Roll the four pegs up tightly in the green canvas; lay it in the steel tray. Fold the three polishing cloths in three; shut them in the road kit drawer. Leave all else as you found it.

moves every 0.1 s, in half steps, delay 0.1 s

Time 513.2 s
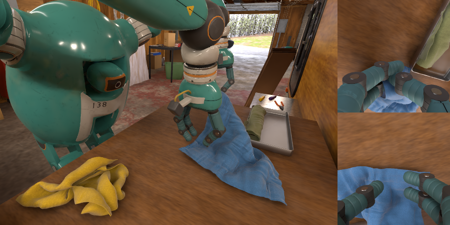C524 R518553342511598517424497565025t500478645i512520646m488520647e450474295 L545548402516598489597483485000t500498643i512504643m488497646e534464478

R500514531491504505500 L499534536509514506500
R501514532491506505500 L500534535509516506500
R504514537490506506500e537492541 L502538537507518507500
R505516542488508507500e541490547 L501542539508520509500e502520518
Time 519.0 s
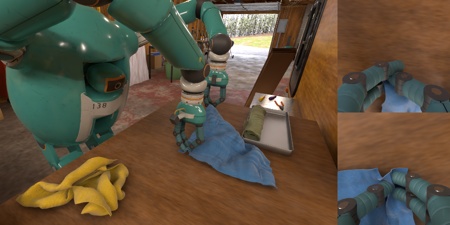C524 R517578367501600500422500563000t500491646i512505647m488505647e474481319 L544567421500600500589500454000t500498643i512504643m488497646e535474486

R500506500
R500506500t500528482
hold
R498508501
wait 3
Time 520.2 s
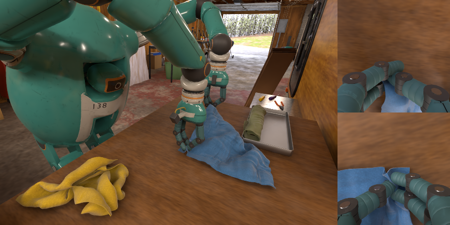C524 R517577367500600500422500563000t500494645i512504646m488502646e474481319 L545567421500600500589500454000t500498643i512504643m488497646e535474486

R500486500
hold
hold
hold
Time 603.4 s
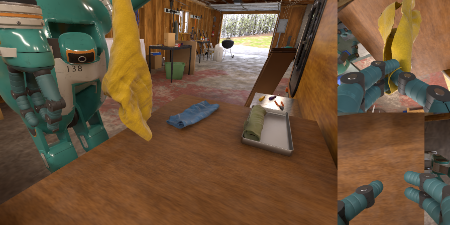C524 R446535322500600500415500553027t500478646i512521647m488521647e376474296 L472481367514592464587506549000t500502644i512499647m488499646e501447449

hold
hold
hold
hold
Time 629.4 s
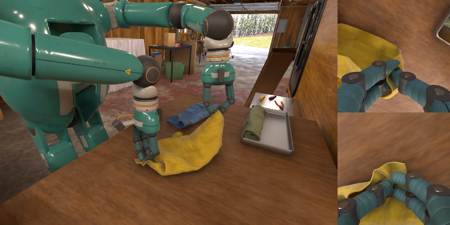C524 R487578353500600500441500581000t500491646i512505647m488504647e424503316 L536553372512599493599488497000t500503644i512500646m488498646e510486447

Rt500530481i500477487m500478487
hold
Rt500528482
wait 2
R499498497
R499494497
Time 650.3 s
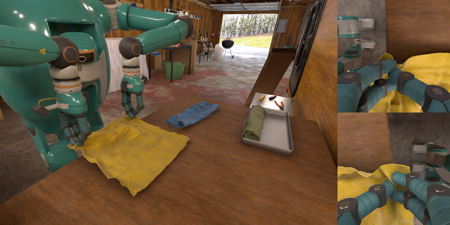C524 R439570358500600500415500553000t500494645i512505646m488501645e396496299 L468572406500600501585501447000t500501645i512496647m488503645e513495462

R522482483502500504500 L523482486502502504500
R526478481 L525480483502500504500
R526478481502500504500 L525478483502500504500
R524478485504500505500 L524476485502500504500
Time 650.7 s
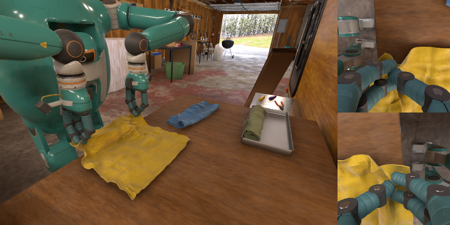C524 R444566354498600502416497554000t500494645i512505646m488501645e396493299 L473567403497600502584504446000t500501645i512496647m488503645e513493463

R523476486502500504500 L524476485502500504500
R523478486502500504500 L524478485504500505500e502480497
R524484485503500507500 L524482485504500505500
R525490483503500507500 L524490485504500505500
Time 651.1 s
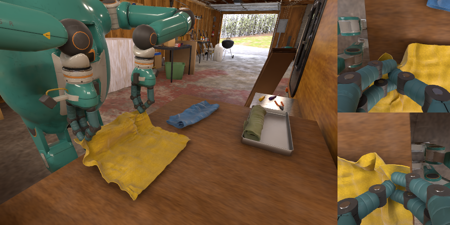C524 R449561351494600504416493553000t500494645i512505646m488501645e398490299 L478562399494600504584508446000t500501645i512496647m488503645e514489462

R528494482504500505500 L527496484504500505500
R529500481504500505500 L530500483504500505500
R528504482502500504500 L528502482503500507500t500481487i500513492m500515491
R524506485502500504500 L524506485503500507500
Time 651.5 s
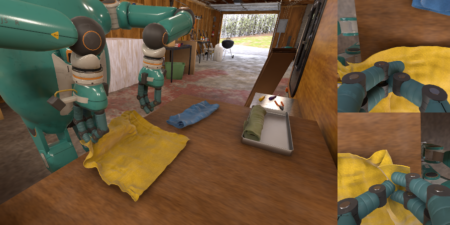C524 R455560347490599507416487553000t500494645i512505646m488501645e400490300 L484562396489599507584513447000t500495641i512505643m488505643e514488461

R520516487501500506500 L520516487502500504500t500511504i500491504m500491503
R515526491502500504500 L514526490502500504500
R509534494502500504500 L510534495i500493503
R506536494 L508536495502500501500
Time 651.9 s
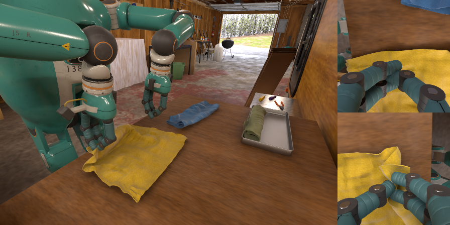C524 R459565345486599509417484553000t500494645i512505646m488501645e404493301 L488566393485598509583517447000t500496642i512502644m488502644e513491459

R503538499502500501500 L504538498t500510504m500493503
R499538502e504514505 L500538500i500493503
R497534501 L497534501t500510503m500492503
R499526502 L496528502t500510503i500492503
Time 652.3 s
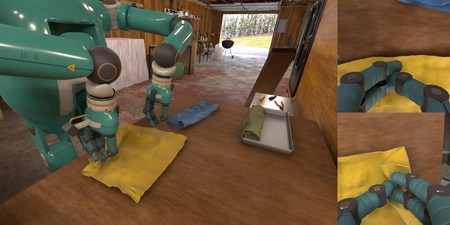C524 R459573345485598510417482553000t500494645i512505646m488501645e405497302 L488574393485598510583518447000t500497642i512502644m488503644e512496457

R497518501
L500504500t500509503i500492503
R500500500 Lt500508503m500492504
hold
Lt500508503
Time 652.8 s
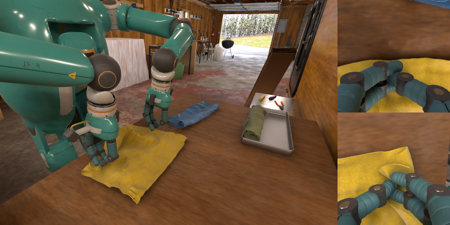C524 R459576345485598510417482553000t500494645i512505646m488501645e405499303 L488577393485598510583518447000t500498641i512503643m488503643e512498457

Lm500491504
Lt500508502i500491504
Lm500490504
Lt500509502
R499490502 L503490499498500499500t500510503i500489505m500488505
R496476502498500499500 L503476499498500496500t500515503i500484505m500483505
R493464503498500496500 L502466497497500493500t500519504i500479506m500479506
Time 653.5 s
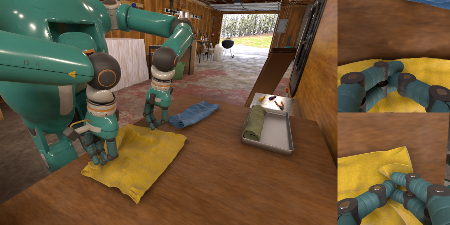C524 R459575345485598510417482553000t500494645i512505646m488501645e405498303 L488576393486598509583517447000t500499640i512504643m488504642e512498457

R492460505498498496500 L502464494495500492500i500481506m500480506
R491466506498498496500 L505470492495500492500t500524505i500475507m500474507
R490478508498500496500 L510480488495500492500t500520504i500480503m500479504
R488486507498500496500 L516490482494500491500t500510501
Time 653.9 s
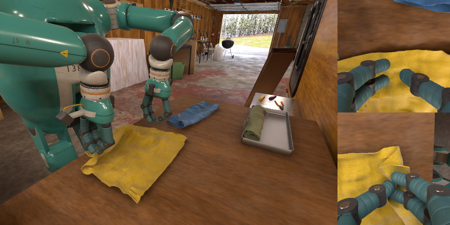C524 R457567346489599507416486553000t500494645i512505646m488501645e403494301 L489568392492599506584510447018t500519643i512484648m488484648e513493458

R487488506498500496500 L522494476494500491500t500504501i500495499m500495499
R485490509498500496500 L527494472495500492500t500500501i500499499m500499499
R485492512498500496500 L530494472494500494500t500499501i500501499m500501499
R485496509498500496500 L530496472496500495500t500498501
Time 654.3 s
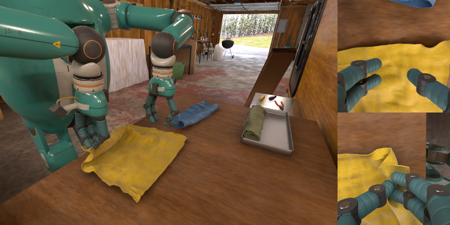C524 R454564348491599506416490553000t500494645i512505646m488501645e400492300 L494567387497600503584504446032t500526644i512477648m488476647e512491456

R485498509498500496500 L530500472m500501500
R484502511496500495500 L528504471i500501500m500501500
R484506511494500494500 L528508471t500499500m500501500
R484508511497500493500 L529514473498500499500t500499500
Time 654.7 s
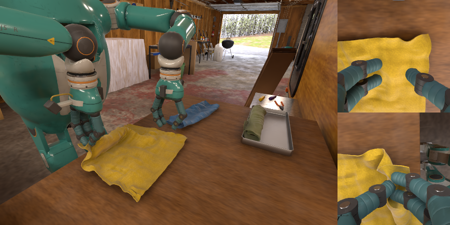C524 R451564350496600503416495553000t500494645i512505646m488501645e399492299 L501567380499600501584501446029t500524645i512478647m488477647e511492452

R485512509497500493500 L528518475
R486514507 L520524484t500499500i500501499m500501499
R487514509498500499500 L508528491
R490516508 L502532497
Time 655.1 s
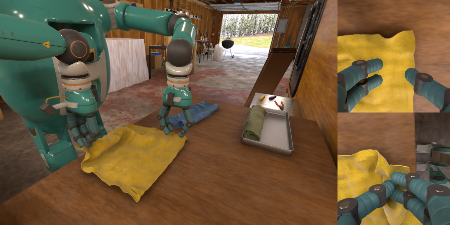C524 R447567352499600501416499554000t500494645i512505646m488501645e397493299 L506572375499600500584501446027t500523645i512479647m488478647e509495447

R491516506 L501534498
R493512503 L500528500
hold
hold
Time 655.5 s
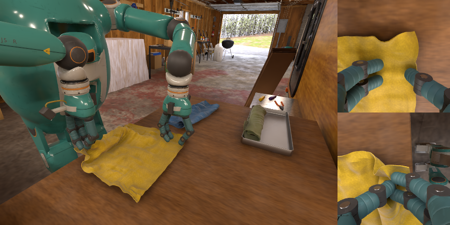C524 R446570353499600500416499554000t500494645i512505646m488501645e397495299 L506578375499600500584501446027t500522645i512479646m488479646e508499446

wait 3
L500502500
L500504500
L500508500
L500510500
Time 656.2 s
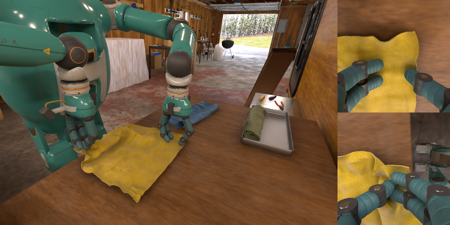C524 R446570353499600500416499554000t500494645i512505646m488501645e397495299 L506578375500600500584500446027t500522645i512479646m488479646e508499446

L499510502
L499508502t500498500i500501500m500501500
L500500500t500495499i500504499m500504499
Lt500492498i500506499m500506499
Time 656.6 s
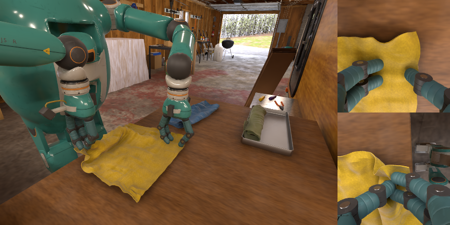C524 R446570353499600500416499554000t500494645i512505646m488501645e397495299 L506580375500600500584500446026t500522645i512479646m488479646e508500446

Lt500493498i500506499m500506499
Lt500494498i500505499m500505499
Lt500496499i500504499m500504499
Lt500497499i500504499m500504499
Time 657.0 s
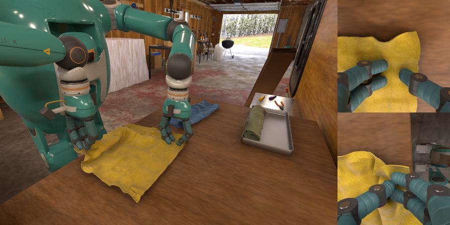C524 R446570353499600500416499554000t500494645i512505646m488501645e397495299 L506580375500600500584500446012t500514643i512485645m488485645e508500446

Lt500509503i500493502m500494502
Lm500492502
hold
R501502498 L506500499
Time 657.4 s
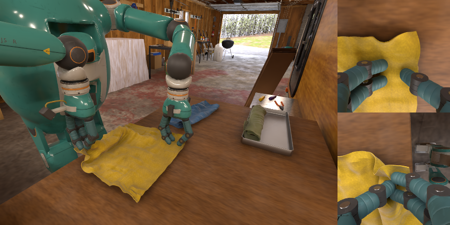C524 R446570353499600500416499554000t500494645i512505646m488501645e397495299 L506579375500600500584500446019t500519645i512483646m488483646e508500446

L510500495t500502500i500497500
R503504499 L514500493t500502500
R504506498 L517500492i500497500
R504506498 L520500491t500502500i500499500
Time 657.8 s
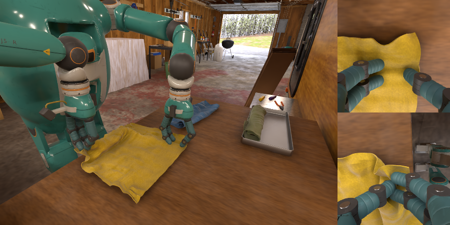C524 R446570353499600500416499554000t500494645i512505646m488501645e397495299 L508579374500600500584501446024t500521645i512480646m488480646e507500445

R504504498 L521500490
R504504498 L519502489t500502501
R504504498 L515502491
R504504498 L513500494501498498500
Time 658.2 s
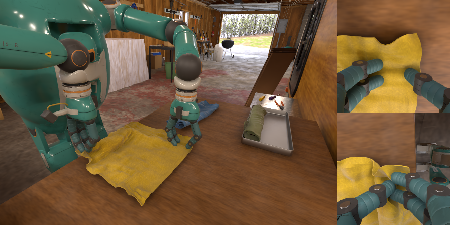C524 R447571352499600500416499554000t500494645i512505646m488501645e397496299 L512579372499600500584501446026t500522645i512479646m488480646e506500443

R503502499 L509502496
Lm500499500
hold
hold
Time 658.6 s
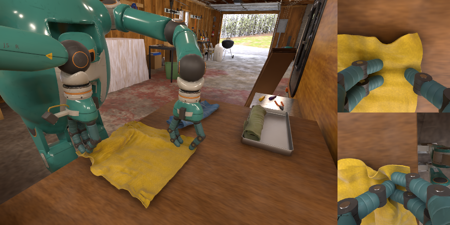C524 R447572352499600500416499554000t500494645i512505646m488501645e397496299 L514579371500600501585500447026t500522646i512479646m488480646e506500442

hold
E505505
Lm500499501 E526521
Lm500498501 E553543
E573558
E572557
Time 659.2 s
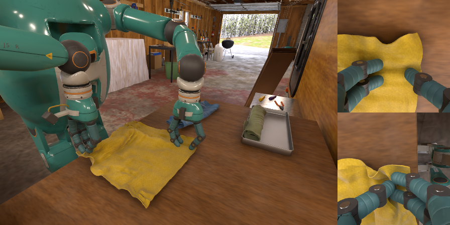C524 R447572352499600500416499554000t500494645i512505646m488501645e397496299 L514579371500600501585500447026t500522646i512479646m488480646e506500442

E549539
hold
hold
Lt500501500
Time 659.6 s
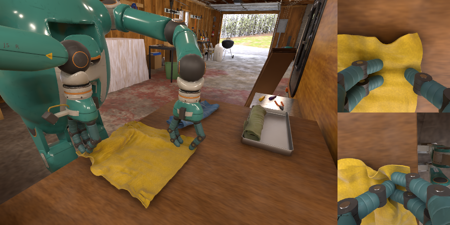C524 R447572352499600500416499554000t500494645i512505646m488501645e397496299 L514579371500600501585500447026t500522646i512479646m488480647e506500442

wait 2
Lm500497501
L502502499
R503500498 L506502498
R505500496 L509502496t500501501
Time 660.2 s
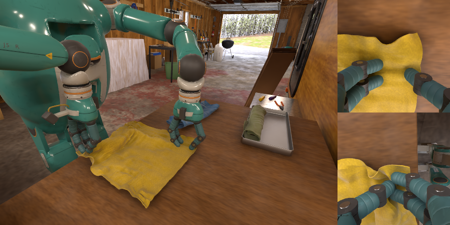C524 R447572352499600500416499554000t500494645i512505646m488501645e397496299 L515579371500600501585500447026t500522645i512479646m488479647e506500441

R506500495 L515502493
R508500494 L518502491
R507500492 L517502492
R505500494 L514502495
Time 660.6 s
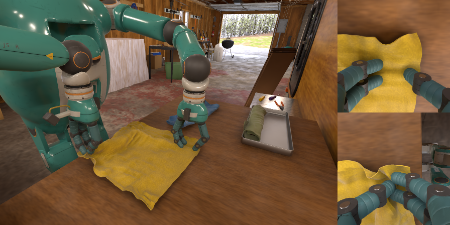C524 R449572351499600500416499554000t500494645i512505646m488501645e397496299 L518579369500600501585501447026t500521646i512479646m488478647e505501440

Lm500499500
hold
Lt500502500
hold
Lt500503500
L500498500
L500474500
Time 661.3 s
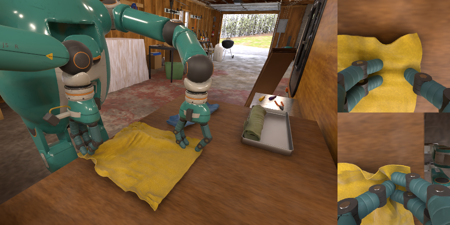C524 R449572350499600500416499554000t500494645i512505646m488501645e397496299 L519579369500600501585500447026t500522645i512479646m488479646e504501439

L498448501m500500501
L490450507t500499500m500501500
L479468516
L464478525
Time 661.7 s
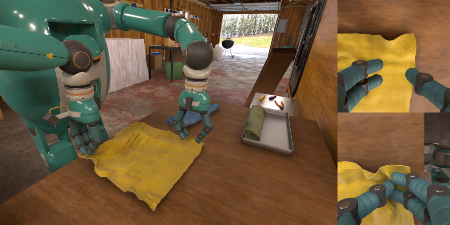C524 R449571350499600500416499554000t500494645i512505646m488501645e397496299 L517571370500600501585500447028t500523645i512479646m488478647e506496441

L453482534t500499500
L444486543
L441488545t500501500m500499500
L440492543t500501500
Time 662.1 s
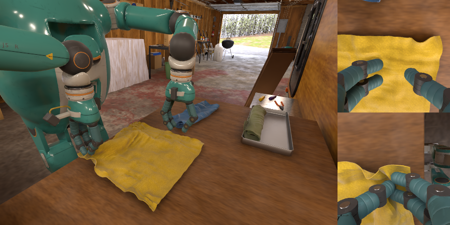C524 R449572350499600500416499554000t500494645i512505646m488501645e397496299 L507567378501600500585500447027t500522645i512479646m488479647e510493449

L440498543
L440502543
L442502542
L440504543
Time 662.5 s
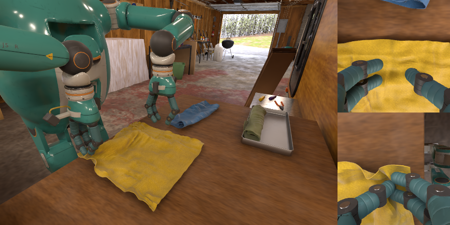C524 R449572350499600500416499554000t500494645i512505646m488501645e397496299 L493566388501600500585500447028t500523645i512479646m488478647e512491457

L438506545
L440508543
L446508539
L456508531
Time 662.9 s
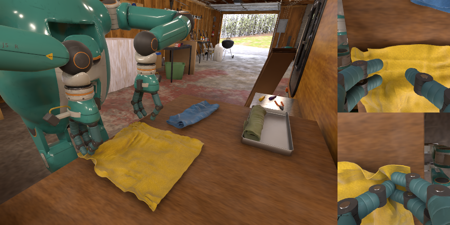C524 R449572350499600500416499554000t500494645i512505646m488501645e397496299 L481567397500600501585500447028t500523645i512479646m488478647e513492461

L469506522e501500504
L484504512e501496502
hold
hold
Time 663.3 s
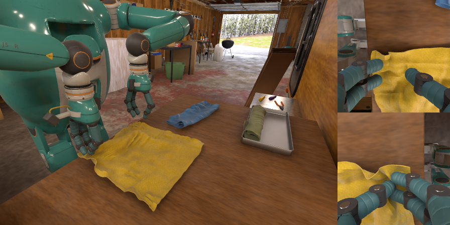C524 R449571350499600500416499554000t500494645i512505646m488501645e397496299 L475568401500600501585500447028t500523645i512479646m488478647e513492462

hold
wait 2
L499500498
hold
hold
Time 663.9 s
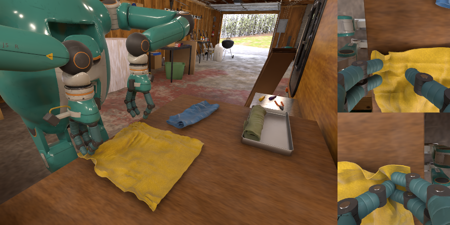C524 R449572350499600500416499554000t500494645i512505646m488501645e397496299 L475569401500600501585500447028t500523645i512479646m488478647e513493462

hold
L499506498
L495512496
L493518498
L493520498
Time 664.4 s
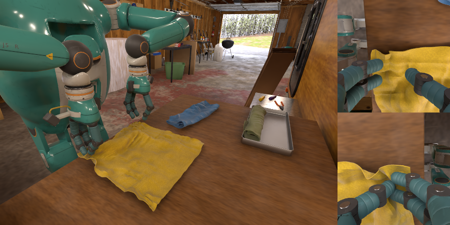C524 R449572350499600500416499554000t500494645i512505646m488501645e397496299 L474570400500600501585500447028t500523645i512479646m488478647e513493461

L497522500
L500522500
L500522500
L499522498
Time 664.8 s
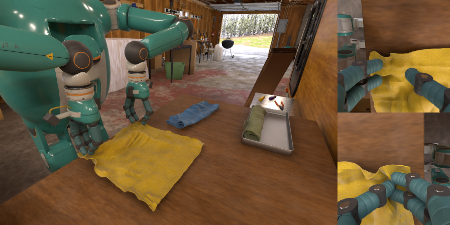C524 R449572350499600500416499554000t500494645i512505646m488501645e397496299 L474575400500600501585500447028t500523645i512479646m488478647e513497460

L500520500
L500514500
hold
L500502500
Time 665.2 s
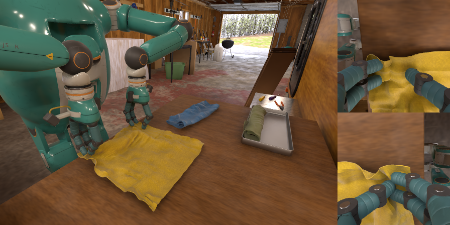C524 R449572350499600500416499554000t500494645i512505646m488501645e397496299 L473578400500600501585500447028t500523645i512479646m488478647e512499460

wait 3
L500502500
L500504500
L500506500
L500506500
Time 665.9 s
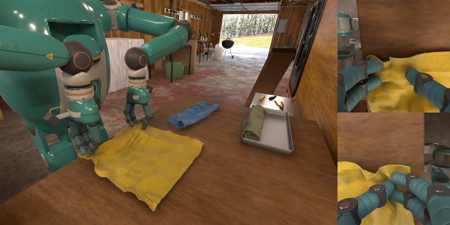C524 R449572350499600500416499554000t500494645i512505646m488501645e397496299 L473579400500600501585500447028t500523645i512479646m488478647e512500460

L500508500
Lt500496500i500503500m500504500
Lt500495500i500504500
L501506502t500495500m500504500
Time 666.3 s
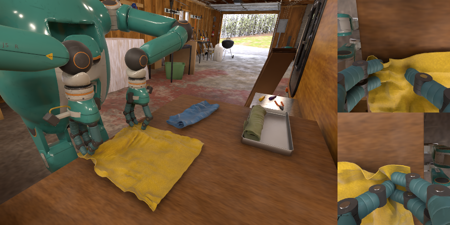C524 R449572350499600500416499554000t500494645i512505646m488501645e397496299 L473579400500600501585500447027t500523645i512479646m488478646e512500460

Lt500495500i500504501m500504501
Lt500495500m500504501
Lt500495500i500504500m500504500
L503506500499500498500t500495500i500505500m500505500
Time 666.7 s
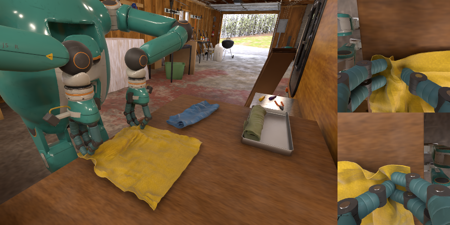C524 R449572350499600500416499554000t500494645i512505646m488501645e397496299 L473579400500600501585501447015t500516645i512484646m488484647e512500460

Lt500495500m500505500
L501504502t500495500i500504500
Lt500495500i500504500m500504500
Lt500495500i500504500m500504500
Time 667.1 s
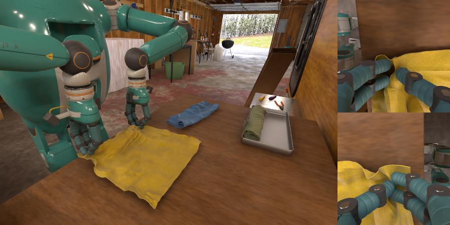C524 R449572350499600500416499554000t500494645i512505646m488501645e397496299 L473579400500600500585500447005t500511646i512489646m488488646e512500460

L500506500t500494499i500504500m500505500
Lt500494499i500504500m500505500
Lt500494499i500504500m500505500
L501506502t500499500i500505500m500501500
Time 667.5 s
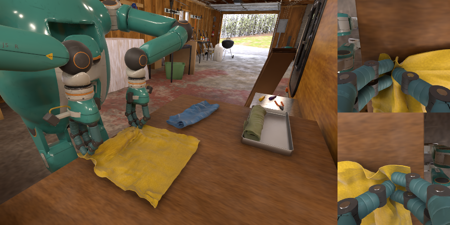C524 R449572350499600500416499554000t500494645i512505646m488501645e397496299 L473579400500600500585500447000t500507646i512492647m488491647e512500460

Li500505500
L501506502i500506499m500500499
Lt500488494i500508496m500509496
Lt500477487i500516491m500517492
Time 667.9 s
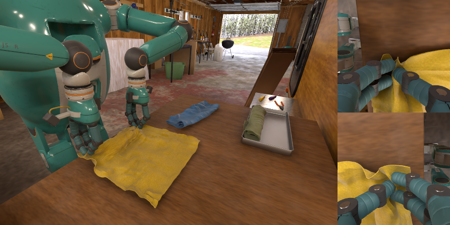C524 R449572350499600500416499554000t500494645i512505646m488501645e397496299 L473579400500600500585500447000t500507646i512494647m488491647e512500460

Lt500470480i500522487m500523488
Lt500471481m500521489
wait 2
L500496500
L501490502
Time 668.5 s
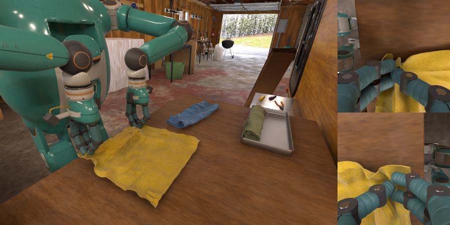C524 R449572350499600500416499554000t500494645i512505646m488501645e397496299 L474579400501600500585499447000t500505645i512495646m488495645e512500460

L503482500t500473482
L503478500
L503480500
L502486499
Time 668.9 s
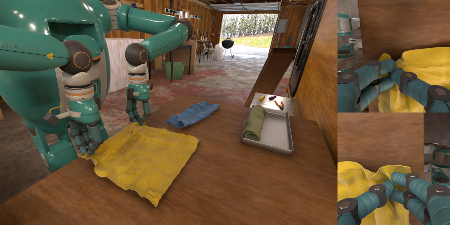C524 R449571350499600500416499554000t500494645i512505646m488501645e397496299 L474575400501600500585499447000t500505645i512494646m488495645e513498461

L502492499
hold
L500500500
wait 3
R495502504 L497500502
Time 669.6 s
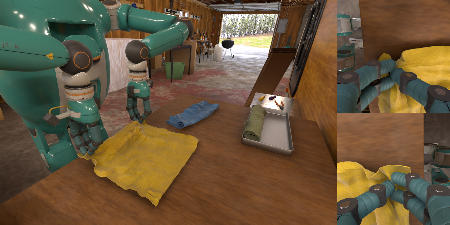C524 R449572350499600500416499554000t500494645i512505646m488501645e397496299 L474574400501600500585500447000t500505645i512494646m488495645e513497461

R490502507 L494500505
R486502508 L492502509
R483502511 L490502510
R480502510 L489500511501500502500
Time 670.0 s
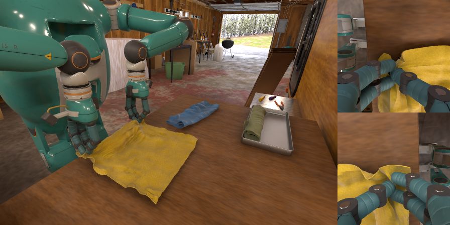C524 R448572351499600500416499554000t500494645i512505646m488501645e397496299 L473574401501600500585500447000t500505645i512494646m488495645e513497461

R479502511 L489500511
R477504513 L487502513
R477504513 L487502513
R480502510 L489500511
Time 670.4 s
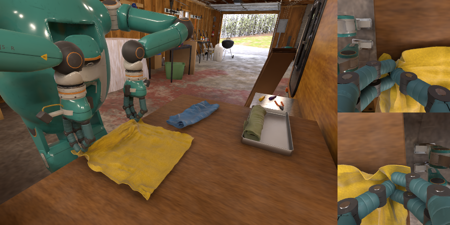C524 R442573354499600500416499554000t500494645i512505646m488501645e395497299 L470574404500600500585500447000t500505645i512494646m488495645e513497462

R482502509 L492500509
R486502508 L493502508
R489502506 L495500506
hold
